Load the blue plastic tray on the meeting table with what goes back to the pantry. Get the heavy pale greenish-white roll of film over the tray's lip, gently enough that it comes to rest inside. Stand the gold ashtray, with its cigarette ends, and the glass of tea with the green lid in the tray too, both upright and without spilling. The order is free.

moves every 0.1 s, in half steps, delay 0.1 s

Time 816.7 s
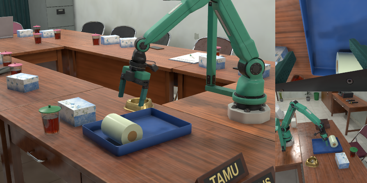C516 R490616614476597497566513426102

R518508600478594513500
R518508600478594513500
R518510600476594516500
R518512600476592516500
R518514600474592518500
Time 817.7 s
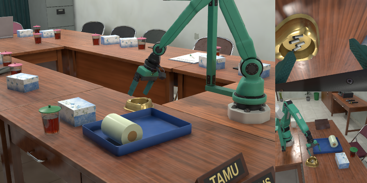C516 R496623656456589510437477425102

R500504512498508502500
hold
hold
hold
R494510501500498500460
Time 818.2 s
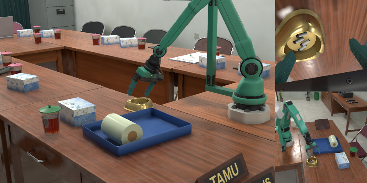C516 R496624660455589511431474432102

R490522503500500500460
R486530504500500500460
R484532504500500500460
R484532504500500500460
R484532504500500500474
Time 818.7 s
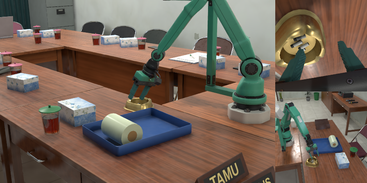C516 R493630661455589511431474432062

R484530504
R486528504
R490518501
R496508501
R498502500
